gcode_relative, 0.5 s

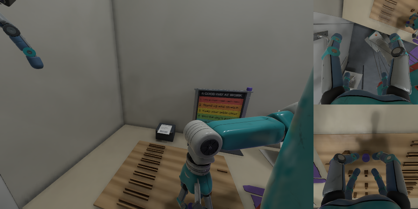R 222 -305 83, -1 1 -100, 95 -31 -1, 45, tips 0 -29 123, 29 0 123, 0 29 123, -29 0 123. L 418 6 465, 0 0 -100, 0 -100 0, 126, tips 0 73 123, 73 0 123, 0 -73 123, -73 0 123. Base. Head -46 17. Camera 141 -67 452, 66 -68 -30, -72 -70 0

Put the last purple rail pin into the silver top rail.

T1 G91 G1 X-0.1 Y0.2 Z-24.5 A0.0 B0.0 C0.0 S33.9
T1 M100 (thumb) 0.0 7.2 0.3
T1 M100 (index) -6.9 0.0 0.2
T1 M100 (middle) 0.0 -5.4 0.1
T1 M100 (ring) 6.5 0.0 0.1
